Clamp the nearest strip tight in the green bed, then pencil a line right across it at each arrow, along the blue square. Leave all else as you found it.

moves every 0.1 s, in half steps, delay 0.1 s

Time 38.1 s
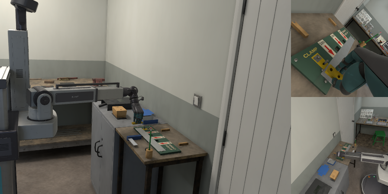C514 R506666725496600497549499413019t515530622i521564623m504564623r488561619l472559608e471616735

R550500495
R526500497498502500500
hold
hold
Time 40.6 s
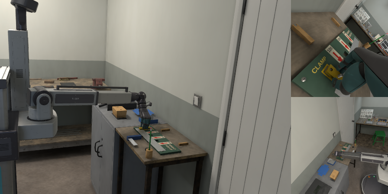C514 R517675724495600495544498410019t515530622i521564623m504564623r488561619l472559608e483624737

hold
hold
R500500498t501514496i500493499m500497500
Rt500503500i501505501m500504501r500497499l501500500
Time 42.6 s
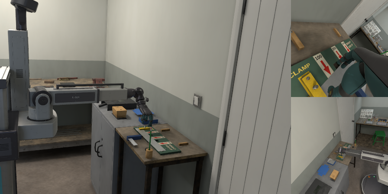C514 R518664710496600496569500428058t516511622i524586623m506582623r491532579l482532571e477614721

R505494391504434498500t499504500i500496500
R505494389504434498500t500496500m500498500l500501500
R505494389504436498500t500502499i499495500m500495499r500499497l501500498
R505496391504438498500t500499500i500498500m500499500r500500499l500501500
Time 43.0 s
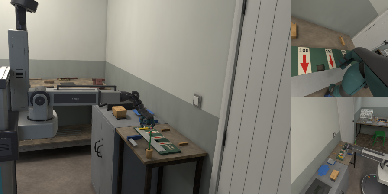C514 R519662687499600497595500468051t515513622i524580623m506580623r491532579l482532571e469612691

R505496389504438500500i500500499
R507498387504444500500t500505500i500498500m500498500r500500499l501500500
R511500386502454498500t500502500i500501500m500501500r500499500l501500501
R512506384500468500500
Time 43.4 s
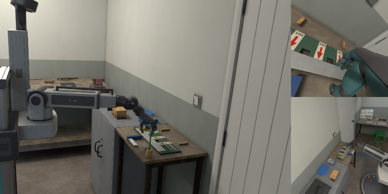C514 R520662663500600500600500509046t515516622i524578623m506577623r491532578l482532570e467612660

R514508384500480500500
R514510398500488500500
R511508425r500500499
R508506455
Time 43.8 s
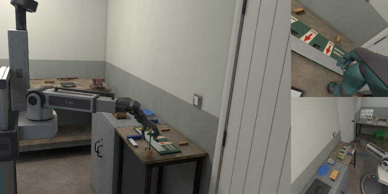C514 R522663641501600500597499523047t515516622i524579623m506579623r491531579l482532570e471613637

R504502481
hold
hold
hold
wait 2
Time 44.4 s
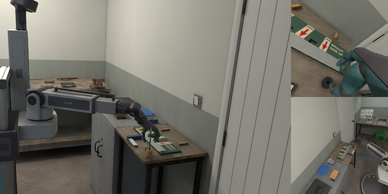C514 R523664637500600500597500523047t515516622i524579623m506579623r491531578l482532570e472614632

R500500504
hold
hold
hold
R498514498
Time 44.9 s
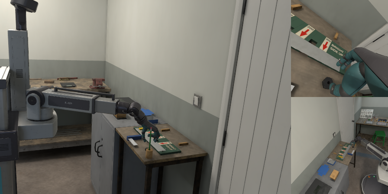C514 R523664637500600500597500523047t515516622i524579623m506579623r491531578l482532570e472614632

R493528495
R489538493
R489542495
R494538499
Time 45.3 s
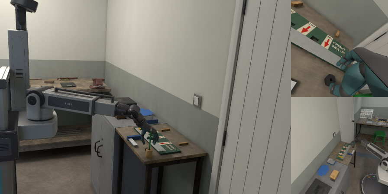C514 R521668636500600500597500523047t515516622i524579623m506579623r491531578l482532570e470618631

R498532500
R500528500
R500524500
R502516500
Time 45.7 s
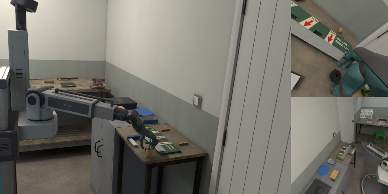C514 R520676636500600500597500523047t515516622i524579623m506579623r491531578l482532570e469623631

hold
hold
Rt500501500i500498500m500499500
Rt500504500i500495500m500495500
Rt500508500i500491500m500492500
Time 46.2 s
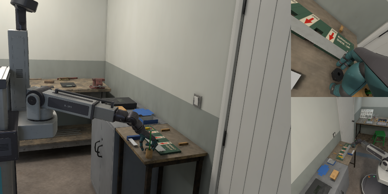C514 R520678636500600500597500523046t515517622i524578623m506578623r491531578l482532570e470625631

Rt500510500i500489500m501490500
Rt500510500i500489500m501489500
R500500502t500510500i500495500m500495500
Rt500500499i500499500m500499500
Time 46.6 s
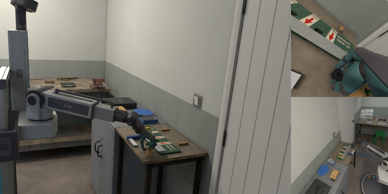C514 R520677636500600500597500523028t515525623i524567623m507568623r491531578l482532570e470625631

Rt501506497i499498499m499498498r500500498l500500499
Rt501510496i499494499m500494498r500499496l501499497
Rt501514496i499493499m500493498l502499496
Rm500493498r500499496l502500496
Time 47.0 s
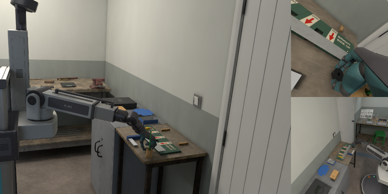C514 R520678636500600500597500523027t515526622i524567623m506568623r491531576l482531568e469625631

Ri499492498m500492497r500499496l502500496
Rr500499496l501499496
Rr500499496l501499496
Rt502514496m499493498r500499496l501499496
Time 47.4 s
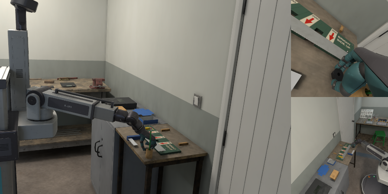C514 R520678636500600500597500523026t515526622i524566623m507568623r491530572l483531563e469625631

R502496500r500499496
R502480500r500499496l500500498
R502464504t501514496i499493499m500493498r500499496l500501498
R499454514500492500500
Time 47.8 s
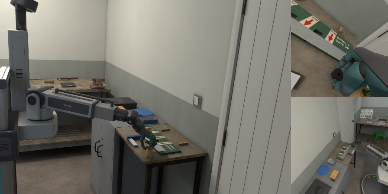C514 R520675636501600500597500523026t515526622i524566623m506567623r492528568l483530559e470624631

R499454530500480502500r500500496l500501499
R498466562500460502500
R497480591500440500500
R495490607502428500500
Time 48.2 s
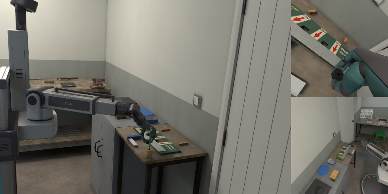C514 R520666645500600500591500542026t515526622i524566623m506568623r492528565l483531557e471616634

R493492615502424500500
R495494615502422500500
R495494609502424500500
R496496605502422502500
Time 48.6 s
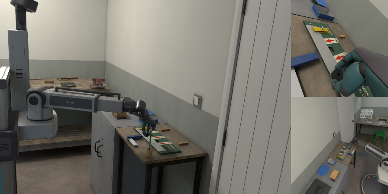C514 R518665669501600499555500583026t515526622i524566623m506568623r492528565l483531557e479614644

R496498601502422502500
R495500595502424500500
R495500593502422500500
R497502587500422502500
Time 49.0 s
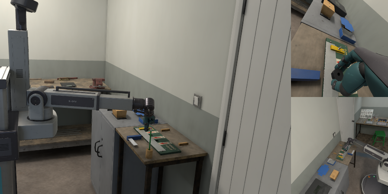C514 R517664689501600500503500600026t515526622i524566623m506568623r492528565l483531557e493614659

R498502585500424502500
R496502585500424502500
R496502583502424502500
R498502579502426502500
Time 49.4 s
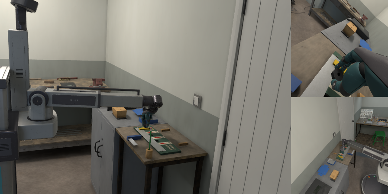C514 R516664707501600500449500586026t515526622i524566623m506568623r492528565l483531557e507614679

R497502575500430502500
R498502557500448502500
R498500538500466500500
R500500518500482500500
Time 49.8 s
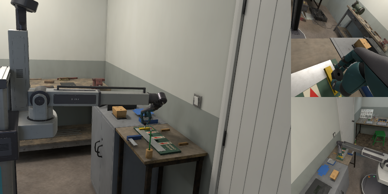C514 R515665721500600500417499556026t515526622i524566623m506568623r492528565l483531557e516615701

hold
hold
hold
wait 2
R500500496
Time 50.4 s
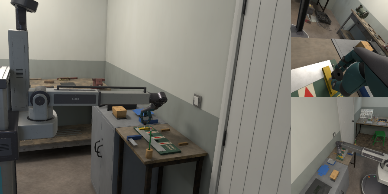C514 R515665723500600500414500551026t515526622i524566623m506568623r492528565l483531557e517615705

hold
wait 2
R502500502
R503502506
R503504506
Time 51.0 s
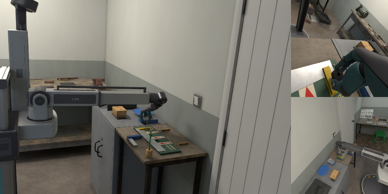C514 R515665723500600500414500551026t515526622i524566623m506568623r492528565l483531557e517615704

R500508502
R500510500
R500510500t501513497i498492498r500501498l501500500
R502510500
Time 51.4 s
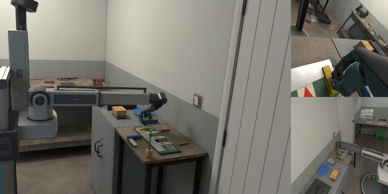C514 R515666724500600500414500551026t515526622i524566623m506568623r492528565l483531557e517616705

R502510498
R500510498
R500512498
R502512500
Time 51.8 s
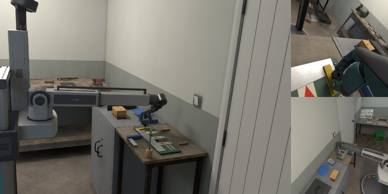C514 R515669723500600500414500551026t515525622i523566623m506567623r492529564l483531556e517618705

R502510500
R500506500
hold
hold
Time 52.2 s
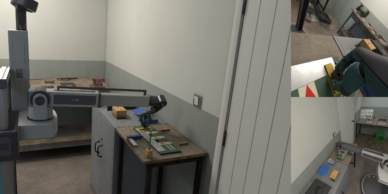C514 R515671724500600500414500551026t515525622i523566623m506567623r492529564l483531556e517620705

R502500498500512500500
R502500498500526500500
R500500500500546500500
R500500500500566500500
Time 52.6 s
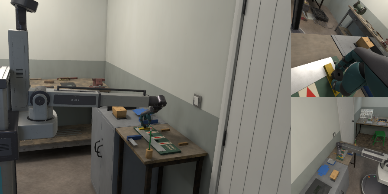C514 R515671724500600500419500559026t514526622i523566623m506568623r492529564l483531556e516620703

R500500500500586500500
R502500502500602500500
R502500502500608498500
R502502500500612498500
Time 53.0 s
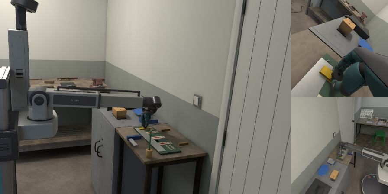C514 R515671724499600500465500594026t514525622i523566623m506567623r492529564l483531556e505620693

R502502500500610498500
R502502500500608498500
R502502500500610498500
R502502500500610498500
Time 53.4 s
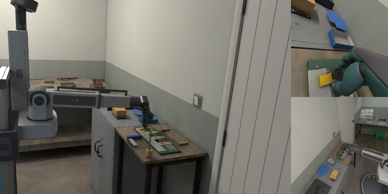C514 R516671724499600500543501590026t515525622i523566623m506567623r492529564l483531556e483620691

R502502500500610498500
R504502500498610498500
R504502500498610498500
R504502498498610498500
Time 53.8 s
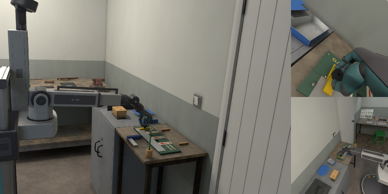C514 R516671724499600501595500531026t514525622i523566623m506567623r492529564l483531556e468620702

R504502498496610500500
R504502498496612500500
R504502498496612500500
R504500496496610500500
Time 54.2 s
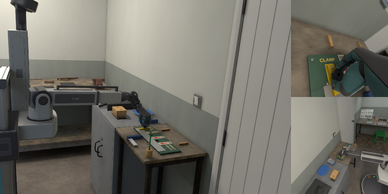C514 R516671724500600501589500454026t514525622i523565623m506567623r492529564l483531556e468620721

R502500496496610502500
R502500496498610502500
R502500498498598502500
R502500498496582502500
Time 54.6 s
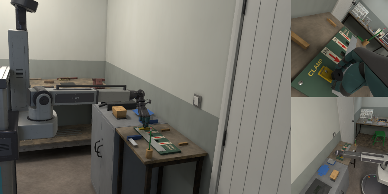C514 R516671724501600501530501405026t514525622i523565623m506567623r492529564l483531556e483620736

R500500498498560504500
R500500498498540504500
R502500498498520502500
hold
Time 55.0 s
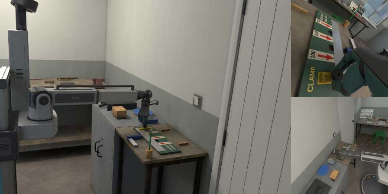C514 R516671723501600500484500401026t514525622i523565623m506567623r492529564l483531556e495620739

R500500498500502502500
hold
hold
R502500498500494500500t502510497i500495499m500495498
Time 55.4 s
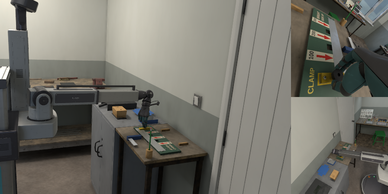C514 R516671723500600499481499402026t514525622i523565623m506567623r492529564l483531556e496620739

R502500498500490500500t501503499i500498499m500498499r500500499
R500500500500482500500t500499500i500501500m500501500r499500500
R502500500500470500500r499500500
R502500500500450500500t499499500i500501500m500501500r500500499
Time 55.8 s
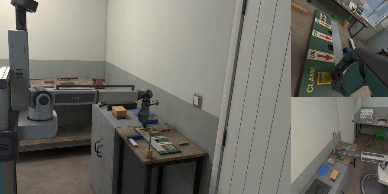C514 R516671723500600499488499401028t514524622i523566623m506568623r492529565l483531556e494620739

R502500500500430500500i500501500m500501500r500500499
R500500500500412500500t499497500i500503500m500503500
R500500500500400500500t500494500i500507500m500507500r500500503l500499504
R500500500502396500500t501495500i500507500r500501507l499500505
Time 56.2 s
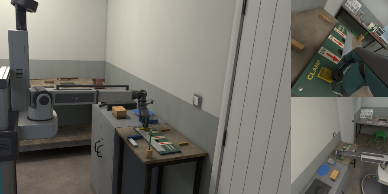C514 R516671724500600499535500406031t514522622i523568623m506570623r492529565l483531556e482620736

R500500500502394500500t501498500i500506500r500501505l499501509
R500500498502394500500r500501503l500501506
R498500498502392500500r500501503l500501505
R498500498502394498500r499501503l500501504
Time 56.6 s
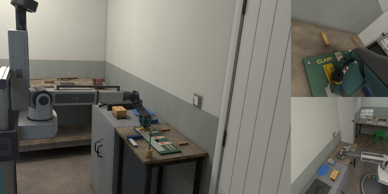C514 R516671724499600499590501456042t515518622i523576623m506576623r492530571l482531564e469620721

R500500498502394498500r499501503l500501502
R502500498502394500500r499501503l500501502
R502500498504394502500r500501503l500501502
R502500498504394502500
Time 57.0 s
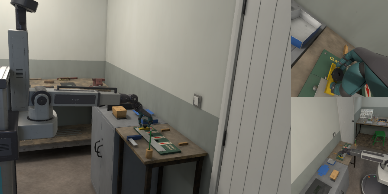C514 R516671724500600498595501532042t515518622i523576623m506576623r491531575l482532567e468620703

R502500498504394500500
R502500498504394500500l500500503
R502498498502394502500
R502498498502394504500
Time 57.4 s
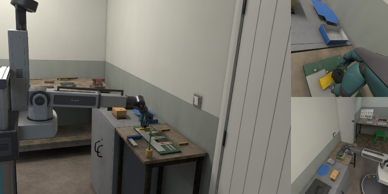C514 R516671724501600499547501588042t515519622i523576623m506576623r491532578l482533569e482620691

R504500500502394504500
R504500500502394502500
R502500500500394502500
R502498498500402504500
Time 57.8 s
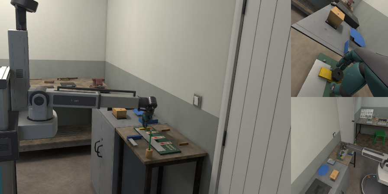C514 R516671724501600500472500596042t515519622i523576623m506576623r491532578l482533570e502620692

R502498500500412504500
R502498500500434502500
R502498500498452502500t500503500i500499500m500498500
R500498500498466502500t500506500i500496500m500495500
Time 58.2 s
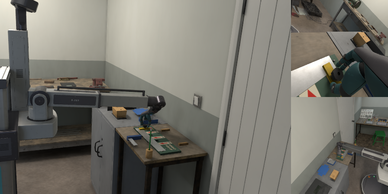C514 R516671724501600501422500562042t515519622i523576623m506576623r491532578l482533570e516620702

R502500500500478502500t500509500i500492500m501492500
R502500498500494500500t500505500i500490500m501495500
R502500498498506500500t500505500i500496500m500495500
R500500498500518500500t500501499i500501500m500499500
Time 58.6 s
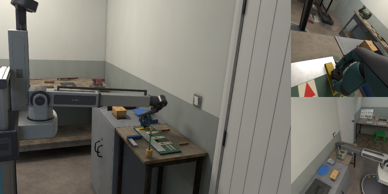C514 R516671724500600500412500548029t515525622i523569623m507570623r491532578l482533570e518620706

R500500498500532500500t501509497i500497499m500495498r500499498l501500499
R500500498500554500500t502517495i499492499m500492497r500499496l501499496
R500500500500574500500t503520493i499490498m499490496l502499496
R500498500500594500500t504520493i499490498m499489496r500499496l502499496
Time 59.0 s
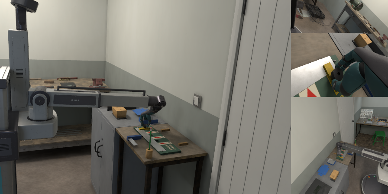C514 R516671724500600500426500567027t514527622i524568623m507569623r491531577l482532569e515620702

R500500500500606500500r500499496l502500496
R500500500502612498500m500490497r500499496l501499496
R500498500502610498500r500499496l501499496
R500498500500612498500r500499496l500499496
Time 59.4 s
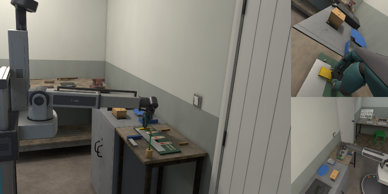C514 R516671724499600499490501599025t515527622i524568623m506568622r492530572l484531563e499620691

R500500500500612498500
R500500500500612498500r500499496l500500497
R500500500500612498500
R500500500500610498500r500500496
